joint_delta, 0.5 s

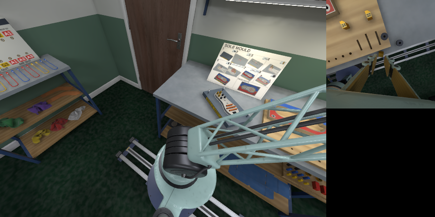R joints 155 37 97 0 46 -37, -692 -339 62, 0 0 -100, -89 46 0, 30. Torso joints 21. Base. Camera 23 147 595, 36 -52 -77, -83 -56 0

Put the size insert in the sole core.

R500509506500486505500 B500500500
